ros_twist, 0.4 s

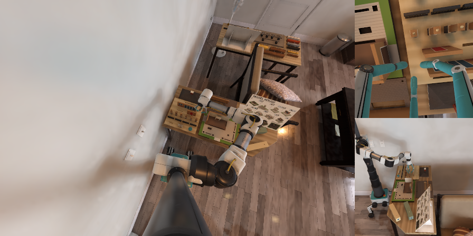R 567 -123 126, 1 -2 -100, 71 70 -1, 33, tips 0 -23 199, 20 11 199, -20 12 199. Base. Camera 32 3 1212, 35 8 -93, 20 -98 0

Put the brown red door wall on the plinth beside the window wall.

twist: {linear: {x: -0.001, y: 0.093, z: -0.003}, angular: {x: 0.03, y: 0.00, z: -1.10}}
gripper: {position: 0.033}
thumb: {thumb_x: 0.000, thumb_y: 0.000, thumb_z: 0.000}
index: {index_x: 0.000, index_y: 0.000, index_z: 0.000}
middle: {middle_x: 0.000, middle_y: 0.000, middle_z: 0.000}
cmd_vel: {linear: {x: 0.000, y: 0.000}, angular: {z: 0.000}}
